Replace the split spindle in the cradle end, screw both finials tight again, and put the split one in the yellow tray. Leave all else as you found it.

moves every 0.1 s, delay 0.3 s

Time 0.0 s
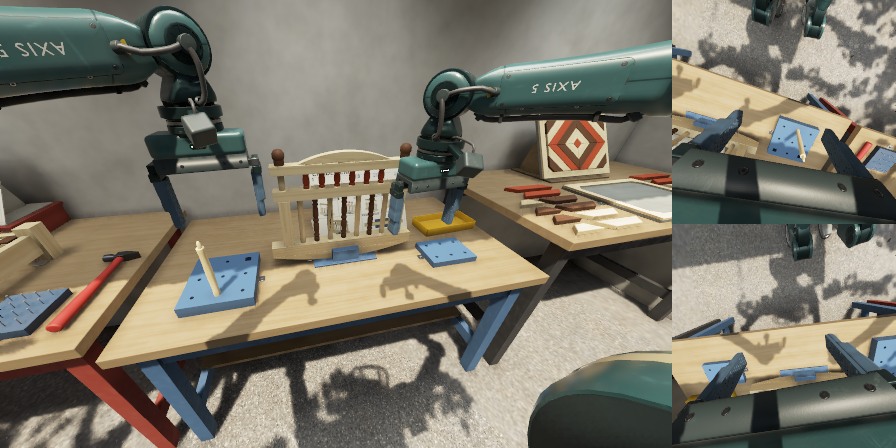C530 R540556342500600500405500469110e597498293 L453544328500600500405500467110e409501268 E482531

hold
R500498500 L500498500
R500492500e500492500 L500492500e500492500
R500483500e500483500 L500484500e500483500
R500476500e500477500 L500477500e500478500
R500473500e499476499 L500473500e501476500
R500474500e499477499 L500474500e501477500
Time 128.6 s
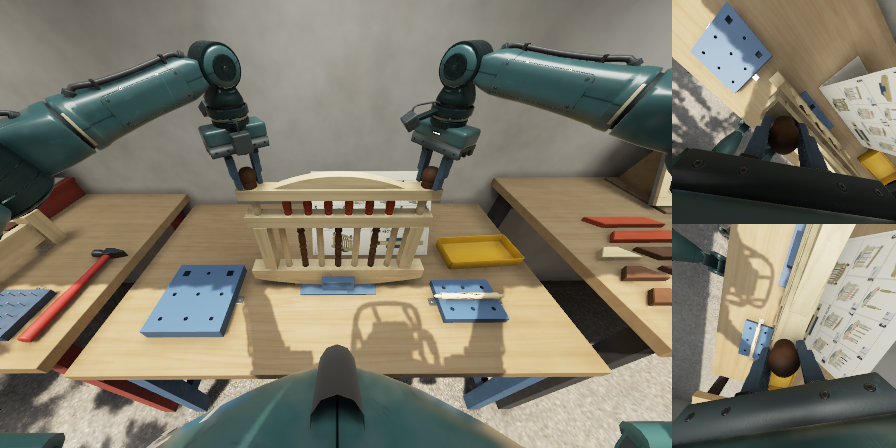C541 R552567359500600500465500594035e595518298 L450567357499600500591501542035e405529301 E500542

R501501500500554500500e500495498 L500500500499554500500
R501501500500536500500 L500500500500536500500
R500501500500515500500 L500500499500515500500
R500500500500505500500 L500500500500504500500
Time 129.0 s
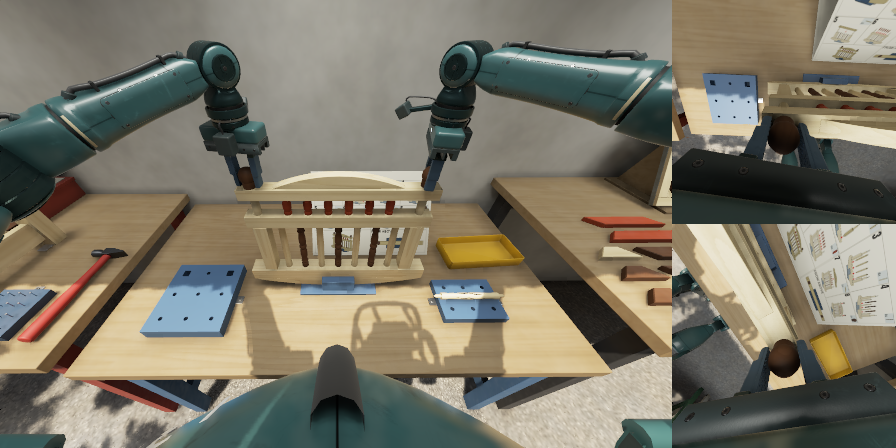C541 R552567359499600500542500591036e595517297 L450567357500600500594500465036e405530301 E500542

hold
hold
R500500500500502500517 L500500500500502500517
hold
hold
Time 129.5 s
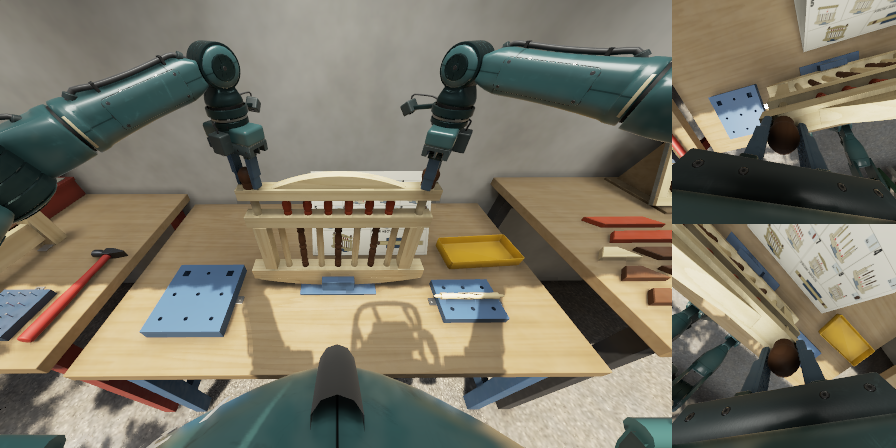C541 R552567359499600500552500585035e595516297 L450567357500600500589501454035e405530301 E500542

hold
hold
hold
hold
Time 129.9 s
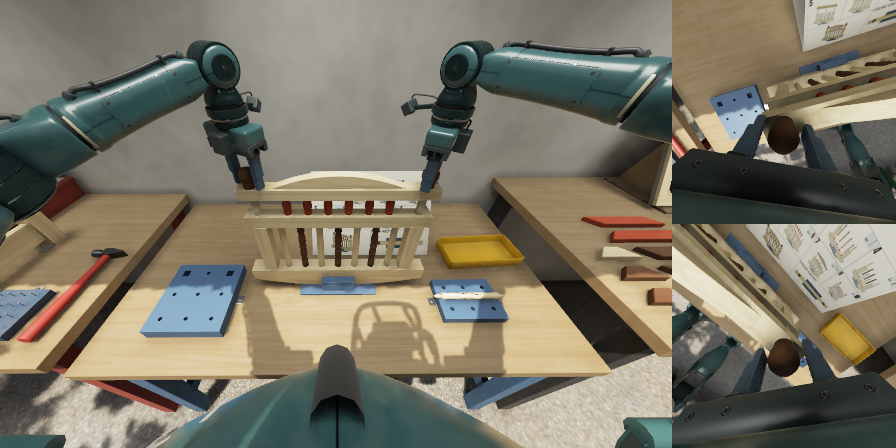C541 R552567359499600500553500585052e595516297 L450567357500600500588501452052e405530301 E500542

hold
R500494500 L500495500
R500486500 L500487499
R501474499500499500500 L500476499e503485499
R503468496499495499500 L498469496500498500500e503482499
R511474488499485498500 L493470487500492500500e493480492
R521487478499474496500 L487477477500486500500e481482484
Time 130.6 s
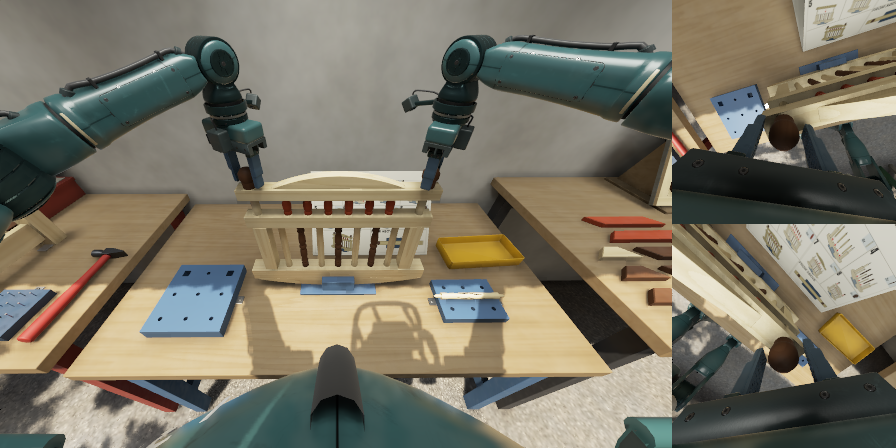C541 R552563359499600500553500584052e594514296 L450564357500600500588500452052e405527300 E500542

R531499468499463495500 L480485464500479500500e469481474
R536508463498456494490 L476491455500474500500e462489468
R537515463496452494500 L473495451500471500500e461497465
R534521467495450493500 L473495451499471500500e464502465
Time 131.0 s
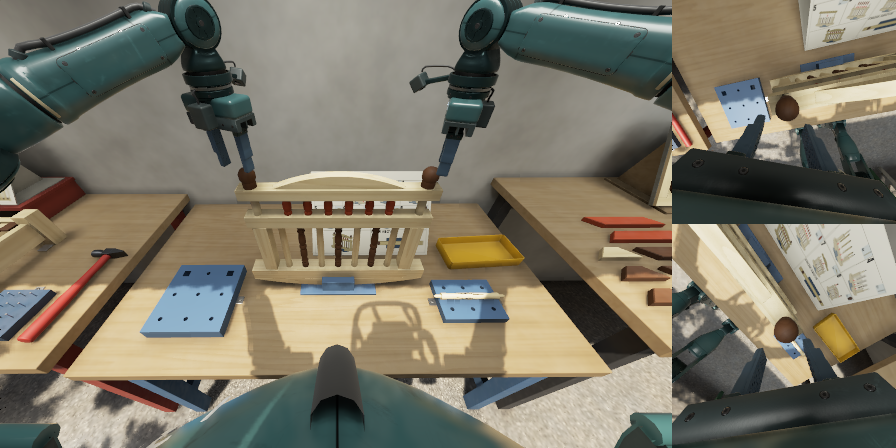C541 R558555352503600500529499596052e601512290 L447552350500600501594501465052e398519294 E500542

R527532477493449493500 L475496454499473500500e469502465
R522542485491447493500 L478496459499476500500e474504468
R518550490489446493500 L484497470499482500500
R517552493489445493500e507517497 L490498482500489500500
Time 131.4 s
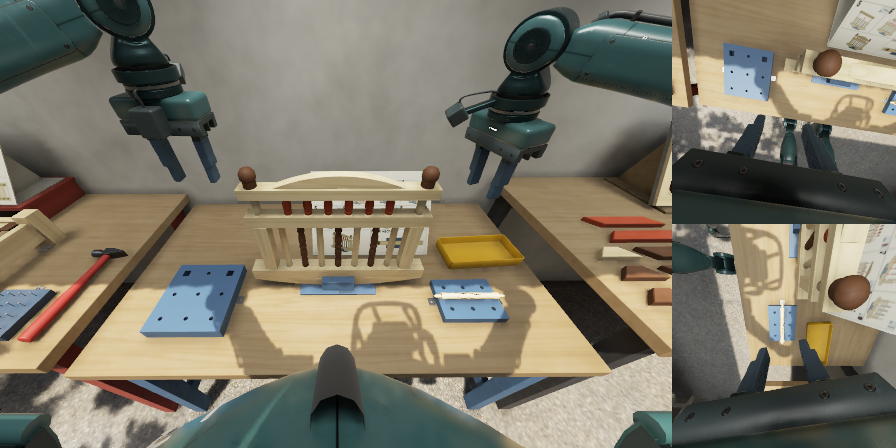C541 R573562338513599501460505592042e615518280 L436550330499600501600501506052e383519279 E500542

R516552494488446493500e505514498 L496499492500495500500
R515551494486447493500
R514552494485447493500 L500500500499500500500
R514552495484448493500
